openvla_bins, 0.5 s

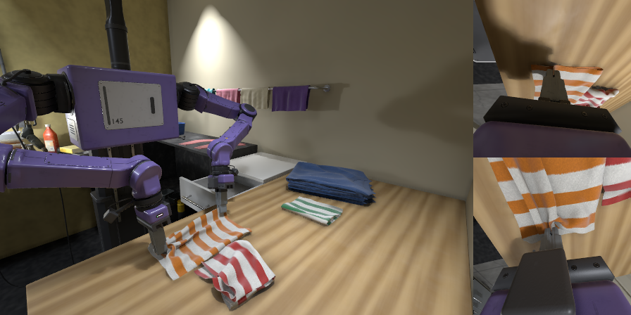R -204 241 573, 15 97 21, 71 5 -70, 2. L -53 185 767, 4 100 -8, 69 -8 -72, 2. Base. Camera 1230, 1 -97 -26

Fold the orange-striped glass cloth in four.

127 128 129 128 128 128 1 128 129 128 128 128 128 0 128 128 128
